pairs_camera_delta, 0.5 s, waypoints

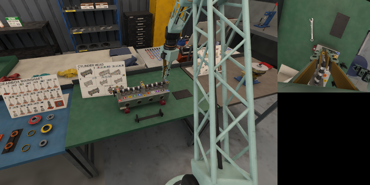R 220 -143 1036, 0 73 69, 48 60 -64, 12. Base. Head -16 43. Camera 1621, 0 -73 -68

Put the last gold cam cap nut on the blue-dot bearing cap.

position x=+0 y=+1 z=+1 rotation rx=+0.0 ry=+34.4 rz=+32.5 grip=-12 | base forward=+0 left=+0 turn_left=+0.0
